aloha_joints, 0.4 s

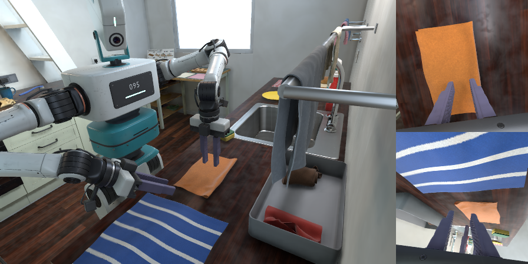R joints 101 84 -115 125 -62 32 -48, 424 -180 1004, 35 72 -60, -92 39 -6, 36. L joints 110 13 -112 90 -69 74 -17, 452 28 983, -1 0 -100, 100 4 -1, 34. Torso joints 397. Base. Camera 823 -566 1444, -52 73 -44, 83 55 -6
[1.924, 0.230, -1.957, 1.579, -1.205, 1.292, -0.305, 0.26, 1.769, 1.461, -2.005, 2.187, -1.089, 0.558, -0.846, 0.28, 0.397, 0.000, 0.000, 0.000]

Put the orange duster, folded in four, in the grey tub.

[1.843, 0.047, -1.938, 1.316, -1.202, 1.315, -0.364, 0.26, 1.688, 1.507, -1.994, 2.144, -0.804, 0.497, -1.119, 0.28, 0.397, 0.000, 0.000, 0.000]
